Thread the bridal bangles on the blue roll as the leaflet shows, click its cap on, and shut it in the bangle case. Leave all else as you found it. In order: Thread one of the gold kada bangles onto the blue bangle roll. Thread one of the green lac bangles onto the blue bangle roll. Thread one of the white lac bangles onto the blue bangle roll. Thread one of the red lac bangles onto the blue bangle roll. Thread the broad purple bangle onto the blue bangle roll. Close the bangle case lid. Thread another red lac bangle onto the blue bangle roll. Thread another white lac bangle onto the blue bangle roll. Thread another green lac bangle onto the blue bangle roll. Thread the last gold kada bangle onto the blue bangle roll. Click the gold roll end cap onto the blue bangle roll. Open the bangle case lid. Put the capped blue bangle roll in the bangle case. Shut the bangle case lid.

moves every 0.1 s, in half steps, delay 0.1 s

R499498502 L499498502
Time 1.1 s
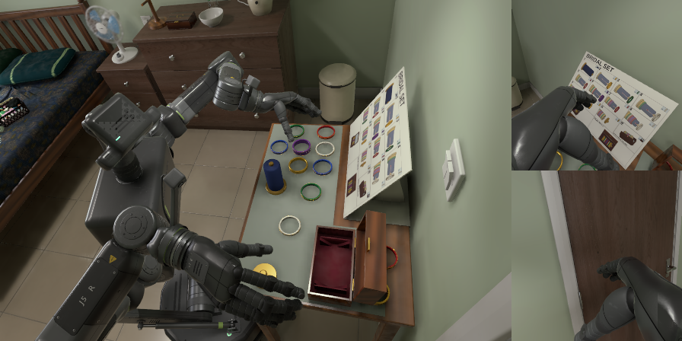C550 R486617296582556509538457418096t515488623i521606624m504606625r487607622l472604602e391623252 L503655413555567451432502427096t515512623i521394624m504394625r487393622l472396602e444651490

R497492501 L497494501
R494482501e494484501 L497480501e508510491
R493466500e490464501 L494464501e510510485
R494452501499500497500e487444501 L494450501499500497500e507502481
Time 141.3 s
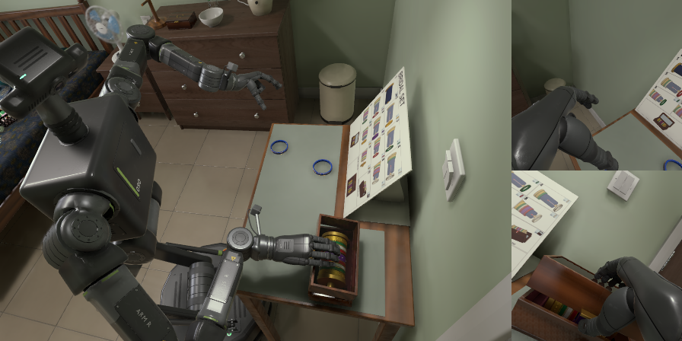C550 R505707343566575503575436483073t516505625i521591626m504593626r488593622l472592608e430674272 L478678481561574471450508414095t515508624i524399626m506398625r490460566l479461560e373627515

R494524499495500482500t500492499i500504499m500502500r500503500l500505498
R504510498497500489500t500491499m500504500r500504500l500506498
Rl500505498
Rt500498500
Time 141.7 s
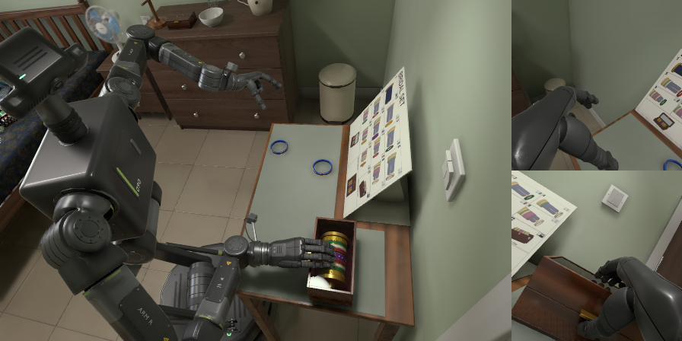C550 R503710344576565501564425485080t515499624i521594625m504594626r487595622l473594607e427678274 L478678481561574471450508414095t515508624i524399626m506398625r490460566l479461560e373627515

Ri500501500
hold
R493496500t500495500i500506500m500505500r500506500l500504498e504496498
R482492503t500491499i500507500m500510500r500508500l500508496
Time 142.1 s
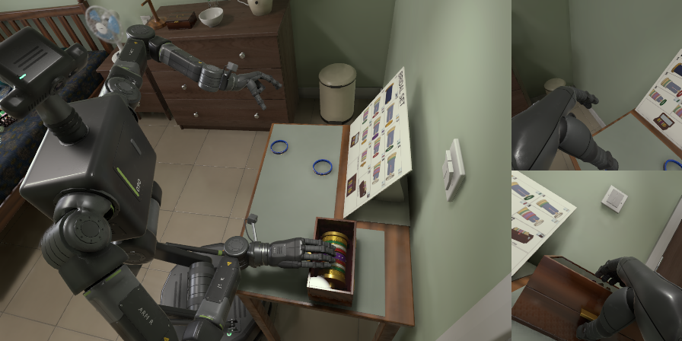C550 R503710344576565501564425485084t515497624i521596625m504596626r487596622l472597606e427678274 L478678481561574471450508414095t515508624i524399626m506398625r490460566l479461560e373627515

R468482506i500506500r500508500
R457472508t500496499i500504499r500505500
R451452510
R453430511e499490490
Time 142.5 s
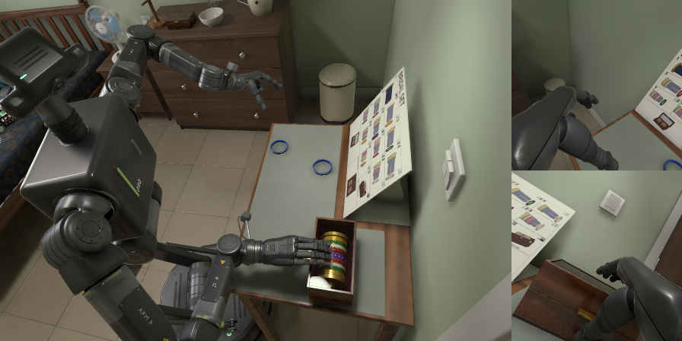C550 R498707345576565501564425485096t515489623i521603625m504606626r487606622l472604603e427678273 L478678481561574471450508414095t515508624i524399626m506398625r490460566l479461560e373627515

R456412506e506482487
R459404498e507478485
R461404490e506478483
R467410484
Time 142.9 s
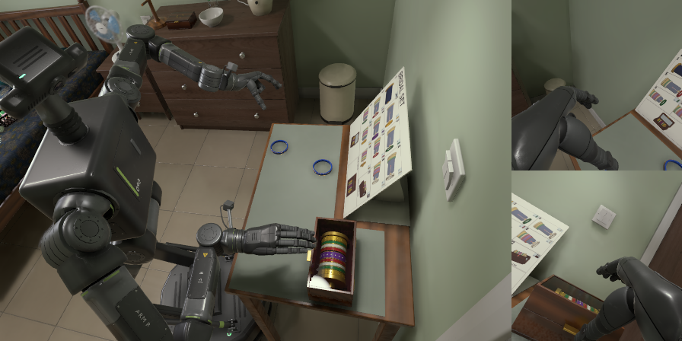C550 R489691346576565501564425485096t515488623i521603625m504606626r487607622l472604602e427675270 L478678481561574471450508414095t515508624i524399626m506398625r490460566l479461560e373627515

R477426483
R484448488
R491468492
hold
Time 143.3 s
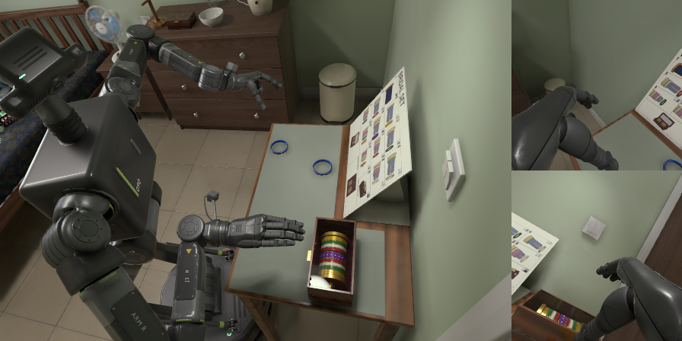C550 R483677344576565501564425486096t515488623i521603625m504606626r487607622l472604602e428671268 L478678481561574471450508414095t515508624i524399626m506398625r490460566l479461560e373627515

hold
hold
hold
hold
